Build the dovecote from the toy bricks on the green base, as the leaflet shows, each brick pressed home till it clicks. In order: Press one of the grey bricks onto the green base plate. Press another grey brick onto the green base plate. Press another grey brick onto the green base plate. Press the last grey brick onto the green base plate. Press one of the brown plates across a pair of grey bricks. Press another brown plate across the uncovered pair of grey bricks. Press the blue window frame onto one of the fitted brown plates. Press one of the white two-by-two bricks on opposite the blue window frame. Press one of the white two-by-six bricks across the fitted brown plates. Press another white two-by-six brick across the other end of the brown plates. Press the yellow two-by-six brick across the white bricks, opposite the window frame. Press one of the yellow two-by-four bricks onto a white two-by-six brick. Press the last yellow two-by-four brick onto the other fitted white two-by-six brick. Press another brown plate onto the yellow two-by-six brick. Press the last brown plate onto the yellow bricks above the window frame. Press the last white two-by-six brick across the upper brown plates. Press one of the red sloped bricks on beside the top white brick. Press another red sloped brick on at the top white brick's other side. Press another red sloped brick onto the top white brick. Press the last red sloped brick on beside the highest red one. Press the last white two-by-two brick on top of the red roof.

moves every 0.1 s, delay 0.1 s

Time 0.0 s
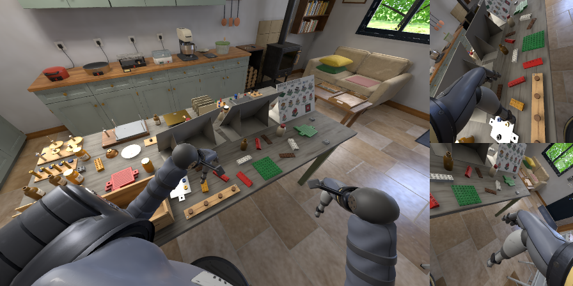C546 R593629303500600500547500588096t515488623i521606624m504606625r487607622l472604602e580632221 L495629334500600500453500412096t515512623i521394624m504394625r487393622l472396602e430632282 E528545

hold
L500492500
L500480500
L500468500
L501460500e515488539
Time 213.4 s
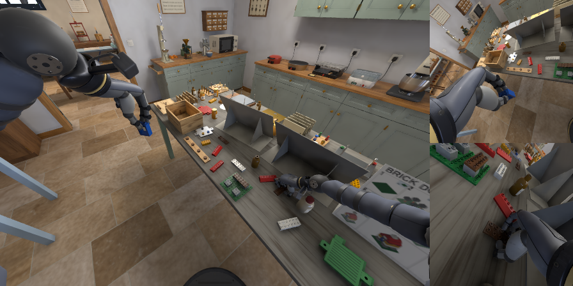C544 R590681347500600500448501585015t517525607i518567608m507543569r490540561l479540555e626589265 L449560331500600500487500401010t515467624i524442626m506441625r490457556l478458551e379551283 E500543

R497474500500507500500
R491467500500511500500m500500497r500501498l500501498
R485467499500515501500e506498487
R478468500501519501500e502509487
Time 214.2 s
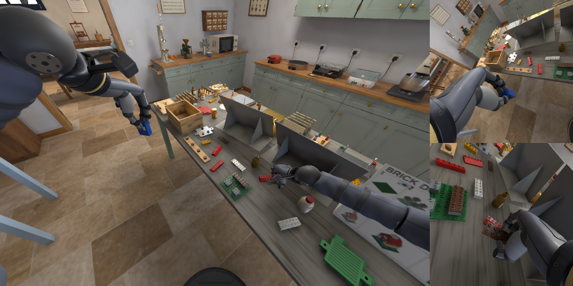C544 R571656347499600501497499600016t517525607i518567608m507544563r490541557l478541552e625592263 L449559331500600500487500401010t515467624i524442626m506441625r490457556l478458551e379550283 E500543

R447484501500527501500
R445489501500527501500
R444495501500527501500r500502499e444533536
R443502501500527501500e437530534
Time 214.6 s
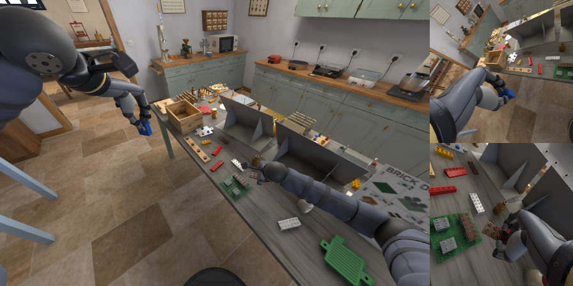C544 R551650347497600503532498595016t518525607i518567608m507545563r490542556l478542551e613603272 L449559331500600500487500401010t515467624i524442626m506441625r490457556l478458551e379550283 E500543

R444510501500527501500e432528529
R448518500500526501500e432524521
R459528500500525501500
R472534499499521500500
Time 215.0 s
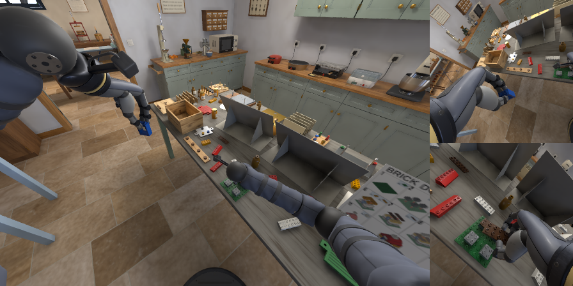C544 R527658348497600504570499572016t518525607i518567608m507545563r490543556l478542551e580617284 L449560331500600500487500401010t515467624i524442626m506441625r490457556l478458551e380550283 E500543

R486533499499515500500
R495525499500509501500
R500513500
R500504500
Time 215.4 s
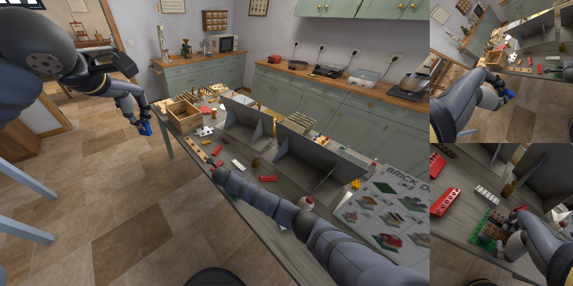C544 R523668347497600504580500560016t518525607i518567608m507545563r490543556l478542551e570621283 L449560331500600500487500401010t515467624i524442626m506441625r490457556l478458551e379550283 E500543

hold
hold
R500503499501499501500
R500507498502499502500
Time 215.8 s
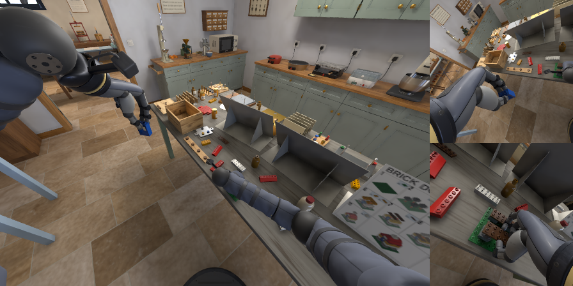C544 R523669347496600505579500561016t518525607i518567608m507545563r490543556l478542551e571621282 L449560331500600500487500401010t515467624i524442626m506441625r490457556l478458551e379550283 E500543

R500509499502499501500
R500509500
R500508500
R500506500
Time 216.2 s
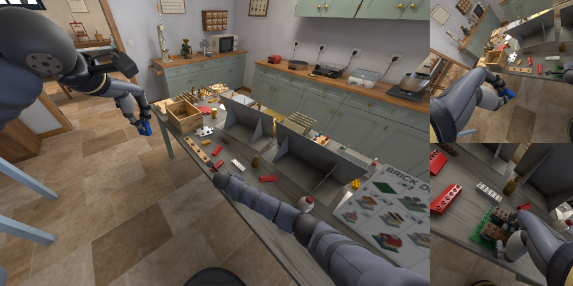C544 R523673347495600506579500561016t518525607i518567608m507545563r490543556l478542551e571622281 L449560331500600500487500401010t515467624i524442626m506441625r490457556l478458551e379550283 E500543

hold
hold
hold
R500505499
R500508499
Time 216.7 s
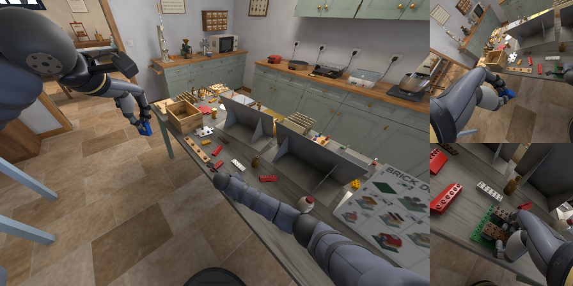C544 R523673348495600506579500562016t518525607i518567608m507545563r490543556l478542551e571622281 L449560331500600500487501401010t515467624i524442626m506441625r490457556l478458551e379550283 E500543

R501508499
hold
R501503500
R501501500
